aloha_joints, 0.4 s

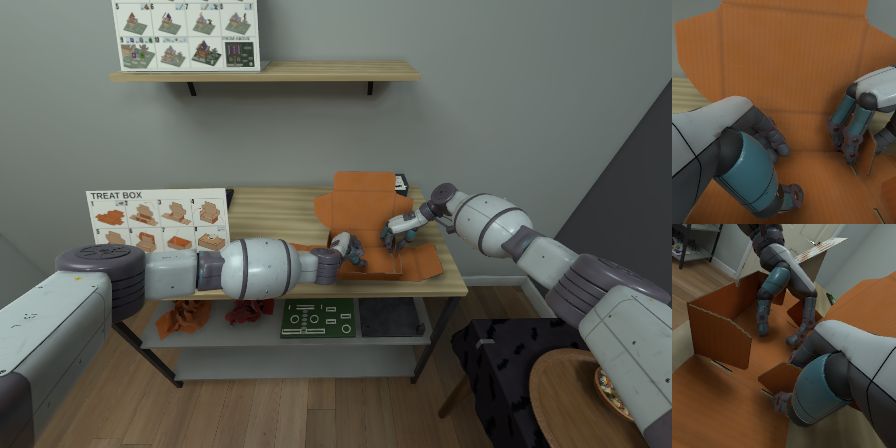R joints 69 34 -66 52 112 -68 -85, 794 -218 27, 4 13 -99, 5 99 14, 0, tips 23 49 152, 29 67 155, 6 68 154. L joints 75 27 -100 89 2 -42 132, 759 -93 25, 25 -57 -78, -97 -21 -15, 43, tips 26 -27 153, 30 -91 155, 8 -91 154. Torso joints 557. Base. Camera 125 -1 707, 76 -1 -65, -1 -100 0
[1.304, 0.464, -1.753, 1.551, 0.035, -0.733, 2.300, 0.36, 0.026, -0.027, 0.153, 0.030, -0.091, 0.155, 0.008, -0.091, 0.154, 1.196, 0.585, -1.146, 0.916, 1.947, -1.181, -1.491, 0.00, 0.023, 0.049, 0.152, 0.029, 0.067, 0.155, 0.006, 0.068, 0.154, 0.557, 0.000, 0.000, 0.000]

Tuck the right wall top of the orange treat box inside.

[1.296, 0.454, -1.756, 1.530, 0.034, -0.730, 2.302, 0.37, 0.021, -0.026, 0.153, 0.030, -0.090, 0.154, 0.006, -0.091, 0.155, 1.190, 0.583, -1.141, 0.912, 1.945, -1.179, -1.497, 0.00, 0.023, 0.061, 0.148, 0.029, 0.057, 0.151, 0.006, 0.063, 0.152, 0.556, 0.000, 0.000, 0.000]
